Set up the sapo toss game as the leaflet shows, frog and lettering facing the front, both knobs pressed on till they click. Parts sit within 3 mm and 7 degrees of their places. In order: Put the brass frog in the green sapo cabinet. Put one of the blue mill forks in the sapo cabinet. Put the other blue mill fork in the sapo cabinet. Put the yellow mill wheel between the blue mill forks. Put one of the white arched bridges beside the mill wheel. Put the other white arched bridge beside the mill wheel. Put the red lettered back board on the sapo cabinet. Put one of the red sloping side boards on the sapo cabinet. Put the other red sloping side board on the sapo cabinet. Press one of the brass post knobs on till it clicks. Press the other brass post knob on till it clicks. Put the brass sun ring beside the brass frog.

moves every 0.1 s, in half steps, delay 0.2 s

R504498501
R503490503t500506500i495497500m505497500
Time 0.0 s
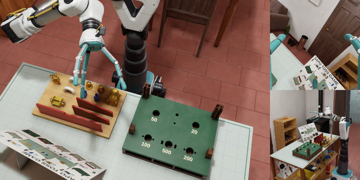C558 R470691370509529405401499490175t500404700i583548700m417548700e384708453

R503480503t500512500i490494500m510494500
R503476503t500512500i490494500m510494500
Rt500511500i491495500m509495500
R504490501t500511500i490495500m510495500
Rt500511500i491495500m509495500
Rt500511500i491495500m509495500
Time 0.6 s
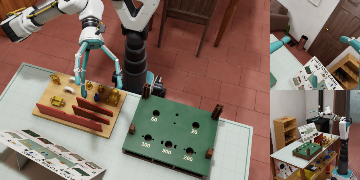C558 R469689370509529405401499490150t500419700i571541700m429541700e385707452

Rt500511500i491494500m509494500
Rt500511500i491494500m509494500
Rt500511500i490494500m510494500
R505496503t500511500i490495500m510495500
Rt500511500i490495500m510495500
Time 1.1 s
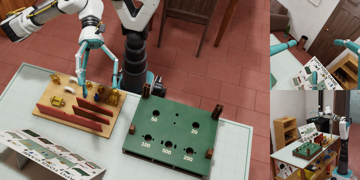C558 R469688370509529405401499490114t500438700i555532700m445532700e385707452

Rt500512500i490494500m510494500
R506496501t500510500i490494500m510494500
Rt500505500i496497500m504497500
Rt500503500i496498500m504498500
Rt500511498i488493498m512493498
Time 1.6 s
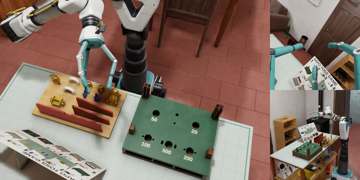C558 R470688370510529405401499490076t500457700i539523700m461523700e385706452

Rt500501500i498499500m502499500
R503490503e494494509
R503480503e493480511
R503464503e492464515
R503452503e494452517
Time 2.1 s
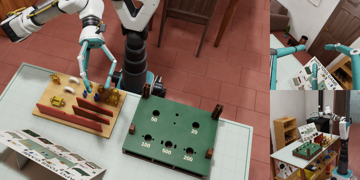C558 R470688370510529405401499490065t500461700i534519700m466519700e385706452

R503438503e494440517
R503432503e496436516
R503432503e496436516
R504438501e494440515
R504442501e494444515
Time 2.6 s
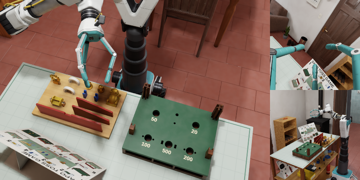C558 R470678370509529405401499490068t500460700i535520700m465520700e385696454

R504444501e494444515
R504438501e495440513
R504438501e495440513
R504438501e495440511
R504436501e493440511
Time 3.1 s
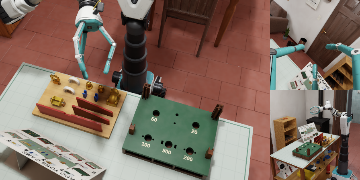C558 R470666370509529405401499490068t500460700i535520700m465520700e385683455

R502438500e493440511
R502442500e496446509
R503444503e494448509
R503446503e494450509
R504448501e494450509
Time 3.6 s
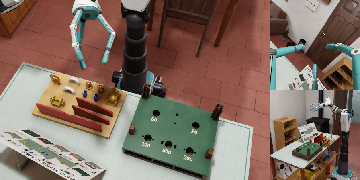C558 R470654370509529405401499490068t500460700i535520700m465520700e385670456

R504448501e494450509
R504444501e494448509
R503446503e491448510
R503454503e493452511
R503468503e493466511
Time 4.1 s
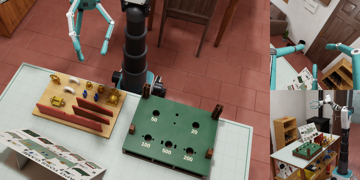C558 R470643370509529405401499490068t500460700i535520700m465520700e385659456

hold
hold
hold
hold
B499501501
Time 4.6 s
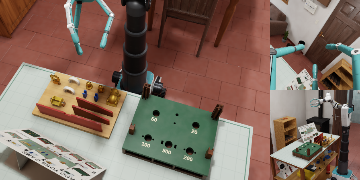C558 R470638370509529405401499490068t500460700i535520700m465520700e384653457

B496507504
R506496501 B490518511
B483530518
B476540525
B471548529
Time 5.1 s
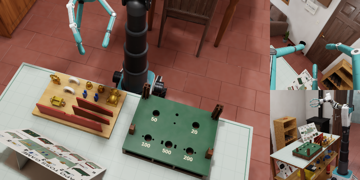C558 R473638371511529405401499488068t500460700i535520700m465520700e389652456

B468552532
B467553534
B468552534
B471548531
B474541527
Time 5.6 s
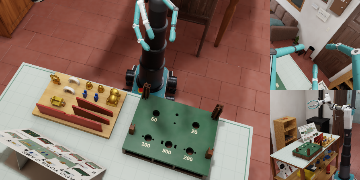C558 R521637376521529407403498477068t500460700i535520700m465520700e426652450

B479532521
B486522514
B494510507
hold
hold
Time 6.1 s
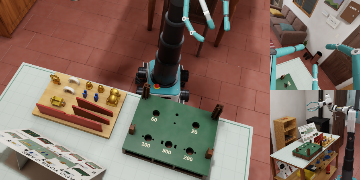C558 R556637385529529409405498469068t500460700i535520700m465520700e451653452

hold
hold
hold
hold
hold
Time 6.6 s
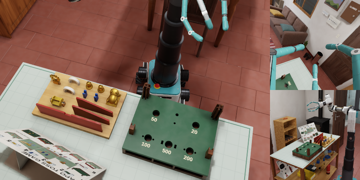C558 R553637385530529409405499469068t500460700i535520700m465520700e452653452

hold
hold
hold
R503498503
R507502504500498500500
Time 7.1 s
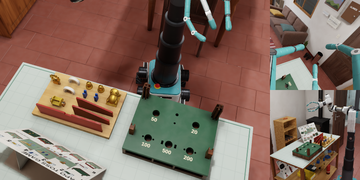C558 R555637385530529409405499469068t500460700i535520700m465520700e453652451

R513506507502494499500
R517514513504490499500e484502513
R524522520509484496500e475504518
R532530529512478495500e469504523
R538536536515474491500e467508527
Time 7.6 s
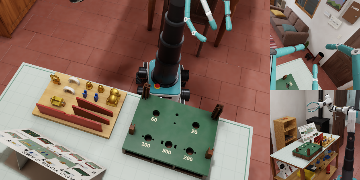C558 R556639385532530410406499466068t500460700i535520700m465520700e453653452

R542540546517470488500e461510532
R546540555521466483500e458510537
R550536566525462475500e452512544
R551532579530458470500e451508550
R553528594533456465500e443508556
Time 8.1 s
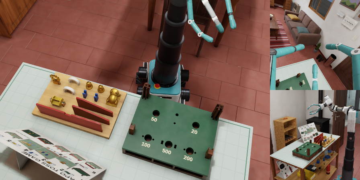C558 R564646393549536421413509451068t500460700i535520700m465520700e447654456

R554522606539456460500e445508556
R553512616543456453500e444508560
R546492614548460446500e450506560
R531468600551468436500e446506567
R513446573555480429500e450506568
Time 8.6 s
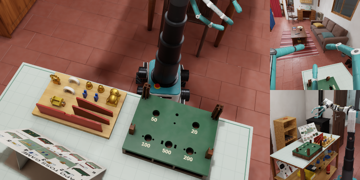C558 R576653413577536448436541435068t500460700i535520700m465520700e438654465

R493434537558494426500e450506570
R478436505560506426500e459506564
R464454472561518431500e462510561
R450478442561528437500e468510556
R431510413563542446500e469514556
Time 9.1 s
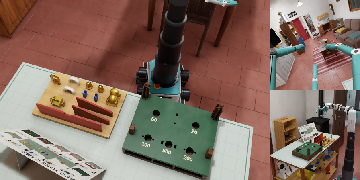C558 R579642428594511468474584453068t500460700i535520700m465520700e429653477

R408544389563554452500
R384588370569566464500
R360632368570576474500e473510557
R339668384572578485500
R327704409575580496500
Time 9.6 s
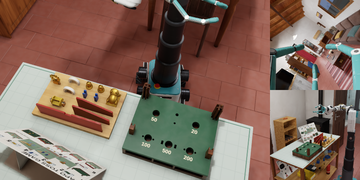C558 R563643409582496443503600497068t500460700i535520700m465520700e423653487

R318726446577578507500
R314740485577574515500
R317742524577568521500
R326734562576560525500e486500548
R341718592574554527500e488494540
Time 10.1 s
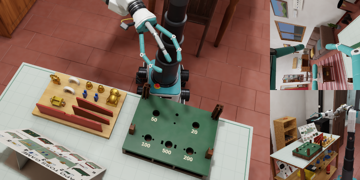C558 R526685389543530415517590541068t500460700i535520700m465520700e419654497

R358694613569546528500
R378666624566538527500
R396638627560530525500
R416612621552524521500e493500527
R434588609545518517500e494496523
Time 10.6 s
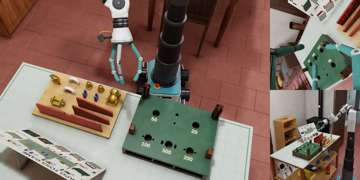C558 R491731406505573432524565572068t500460700i535520700m465520700e416654506

R451562589536514513500e496494517
R468540564526510511500
R482522541
hold
R498502508
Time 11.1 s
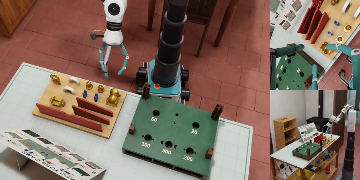C558 R476751428489589457528545585068t500460700i535520700m465520700e415654510

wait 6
R504496501
hold
hold
R508514500
R511532499e504522493
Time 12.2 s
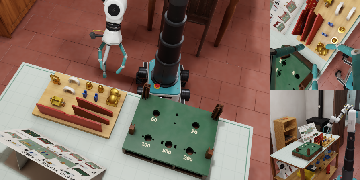C558 R474752431487591460528542586068t500460700i535520700m465520700e415654510

R516560496e507536481
R518580494e511544472
R522600493500498500500e516548461
R523608491
R521610489
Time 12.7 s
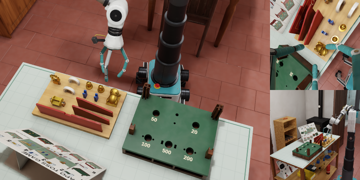C558 R476760430487591460528542586068t500460700i535520700m465520700e417658505

R517604490
R511584490
R506562493
R503536497
hold
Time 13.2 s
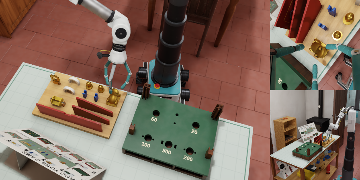C558 R479781428487591460528542586068t500460700i535520700m465520700e422669495

R502504500
hold
hold
R499508498
R498520491
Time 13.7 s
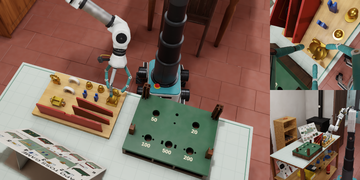C558 R479786427487591460528542586068t500460700i535520700m465520700e423671494

R495532486
R496538484t500503500i497498500m503498500
R496540484t500509500i492496500m508496500
R497536487t500512500i489494500m511494500
R498524491t500513500i489494500m511494500
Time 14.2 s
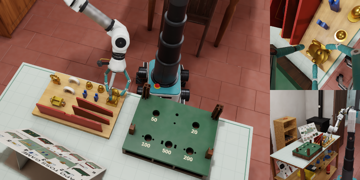C558 R478792425487591460528542586064t500462700i534519700m466519700e424673492

R499512496t500503499i496498499m504498499
Rt500512497i486492496m514492496
R502500500t500519494i477486491m524486491
Rt500524492i470482488m532482487
Rt500520493i473483489m528483489
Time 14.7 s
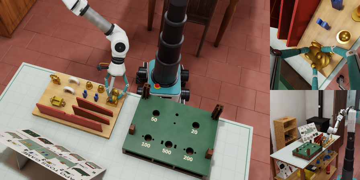C558 R478796423487591460528542586036t500477699i521513699m478513699e426675491

Rt500514496i478486492m522487492
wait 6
R500490502
R500480502
R501472502
R501464502t500516496i474485490m527486490
R503462505t500519494i470484488m530486488e490476506
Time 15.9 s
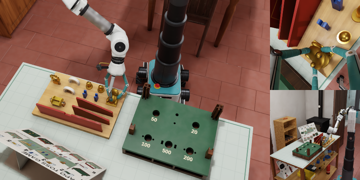C558 R477795423487591460528542586034t500479698i521512699m479512699e425675491

R503462505t500521493i467483486m533484486
R503468503i467482486
Rt500518494i466481485
Rm533484486
hold
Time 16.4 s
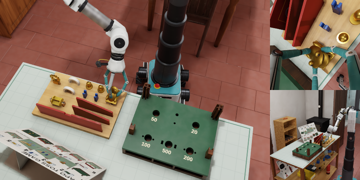C558 R477789423487591460528542586032t500481697i521513699m480512699e424671492

hold
R504476501i467482486m533485486
R504456501500502500500
R509438498500514500500
R511432497502528500500
R516436496502540500500t500517495i467483486m534486486
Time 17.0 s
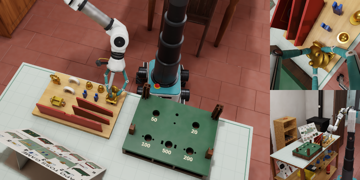C558 R478786423487591460528542586032t500481697i521513699m480512699e423670492

R516440494504546501500
R518446492504548501500
R520448493504550501500
R521452491504550501500
R521454491504550501500
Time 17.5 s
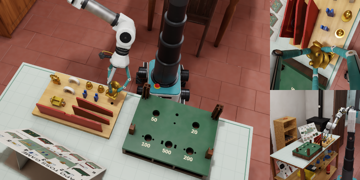C558 R479775422478591466549541577032t500481697i521513699m480513699e425668488

R521458489504550501500e527492451
R521460491504550501500i466484486e529492451
R523462489504550501500e531492452
R523462489504550501500e532494454
R524464487504550501500
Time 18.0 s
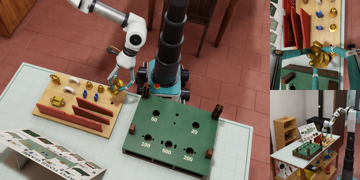C558 R482767420468592478572539557032t500481697i521513699m480513699e431668478

R524466487503550503500t500516496m535486486
R526466488503550503500
R526468488503550503500
R526468486504550501500
R524470485504550501500i465485485
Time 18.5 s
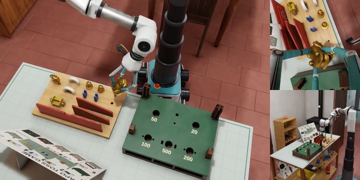C558 R486761418462592492587539530032t500482698i521513699m481514699e438667468

R526472486506550501500
R526474488505550503500
R526474488505550503500e533494467
R526474486503550503500t501514495m535486485e533480465
R526474486505550503500e531470467
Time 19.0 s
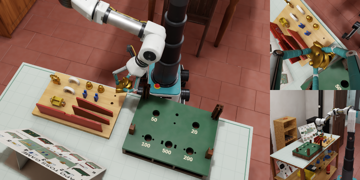C558 R490756416461592509592539499032t500482698i521514699m480514699e445668460

R528476486505550503500e533472467
R528478488505550503500e535476467
R528478488505550505500e532470471
R528478488505550505500e532472473
R528478486503550505500e531480475
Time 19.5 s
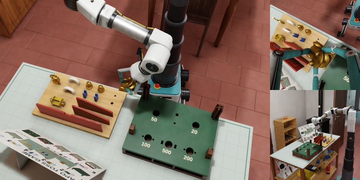C558 R495752415465590526585542469032t500482697i521514699m481514699e452663453

R528480488505550503500t501513496
R530482489505550503500
R530482489505550503500
R532484489505550505500
R532484489505550505500
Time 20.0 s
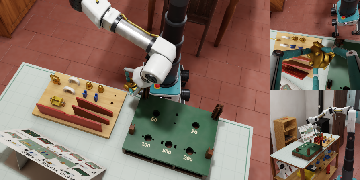C558 R501748413474588540568546443032t500482697i521514699m481514699e459660448

R531484491505550505500
R532486494505550505500
R534486494505550505500t501512497i464485485
R534488494507548506500
R536490497507548506500e517500490
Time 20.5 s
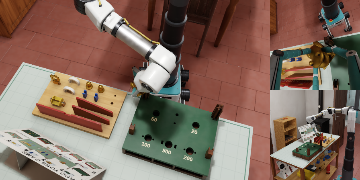C558 R507746411487586550543550425032t500482697i521514699m481514699e463661446

R538490497507550506500
R539492499506550508500
R541492502506550508500
R542496506506550508500
R545498509507548506500
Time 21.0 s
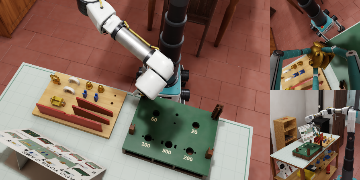C558 R515745410502583556514555418032t500482698i521514699m481514699e465661445

R544500513507546506500t501512496m535487485
R538498514505538505500
R530498512503530505500
R520498509t501511496i464485484
Rt501511497
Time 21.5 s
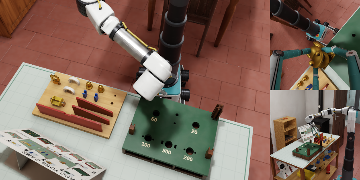C558 R524745412516581557484559421032t500482698i521514699m481514699e464663446

Rt501511497m535488485
Rt501511497
Rt501511497
Rt501511497
Rt501511497 B502504500
Rt501511497 B509514500
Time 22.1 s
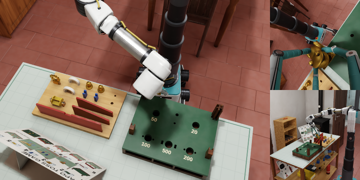C558 R527745413520580556478560423032t500482698i521514699m481514699e463663446

Rt501511497 B519526500
R513496497t501511497 B526537499
Rt501511497 B530544499
Rt501511497 B531545500
Rt501510497 B528539500
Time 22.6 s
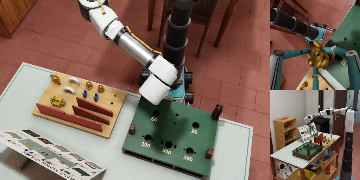C558 R534745405520580556478560423032t500481698i521514699m481514699e473663438

Rt501510497i463486484 B521528500
Rt501510497 B512514500
Rt501510497
Rt501510497
Rt501510497
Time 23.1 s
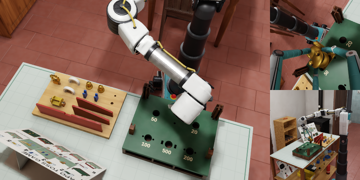C558 R556745391519580556477559423032t500481698i521514699m481514699e489663425

Rt501510497
Rt501510497
Rt501510497
Rt501510497
Rt501510497m536489485
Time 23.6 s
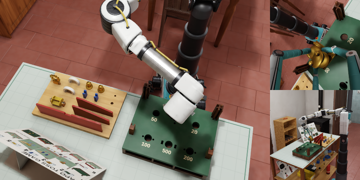C558 R551745392520580556478560423032t500481698i520514699m481514699e488663425

Rt501510498m536489486
Rt501510498
Rt501510497
Rt501510497
Rt501509497i464486485m534490486
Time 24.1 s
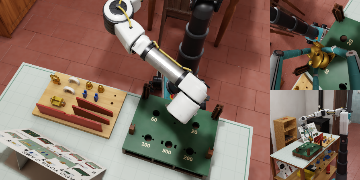C558 R553745392520580556478559423032t500481698i521514699m481514699e489663425

R501500502t501509498
R501516502502500500500t501509497
R501540502504502501500t501510497i464486484m535489486
R501574504506502500500t501509497m534489486
R499600504508502500500t501510497m535489486
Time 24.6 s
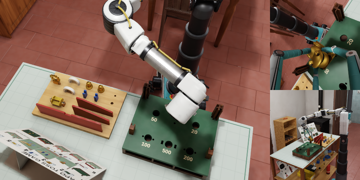C558 R552746392520580556478560423032t500481698i521514699m481514699e489664425

R499618504t501510497i463486484
R499618504506502501500t501510497e555564495
R501602504t501510497e548552498
R501578504t501510497
R501554504t501510497
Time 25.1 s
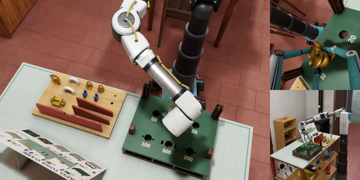C558 R552765392521577560477564426032t500481698i520514699m481514699e497675424

R501532502t501510497
R501516502t501510497
Rt501510497
Rt501510497
Rt501510497
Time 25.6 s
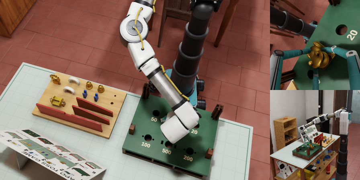C558 R552778392520577561476564427032t500481698i520514699m481514699e502681424

Rt501510497
Rt501510497
Rt501510497
R504498501t501510497
R504502501t501510497
R504508501t501510497
R501510502t501510497
R501512502t501510497
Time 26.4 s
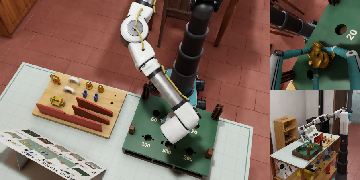C558 R552778392520577561476564427032t500481698i520514699m481514699e503681424

R501512502t501510497
R503512503t501510497
R503508503t501510497
R503504503t501510497
Rt501510497
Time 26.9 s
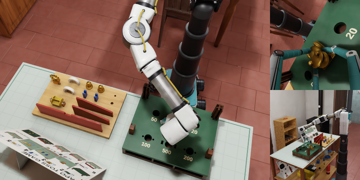C558 R552782392520577561476564427032t500481698i520514699m481514699e505683424

Rt501510497
Rt501510497i463487484
Rt501510497
R501498502t501507498i473490490m525491491
Rt500502499i492497498m508498498
Rt500499500i501500500m500501500
Rt500499500i501501500m499501500
Rt500498500i501501500m499501500
Rt500498500i501501500m498501500
Rt500492500i505503500m495503500
